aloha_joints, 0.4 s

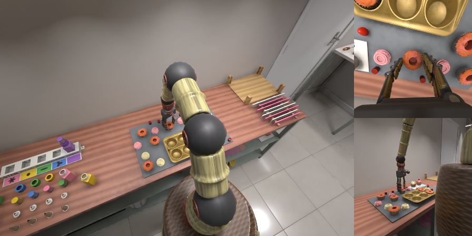R joints 22 40 37 74 0 29 -22, 601 -225 55, 0 0 -100, 0 100 0, 61. Torso joints 422. Camera 39 143 1044, 47 -37 -81, -61 -79 0
[0.378, 0.696, 0.637, 1.299, 0.006, 0.507, -0.382, 0.46, 0.422]

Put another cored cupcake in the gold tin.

[0.416, 0.532, 0.680, 1.452, 0.007, 0.473, -0.494, 0.46, 0.422]
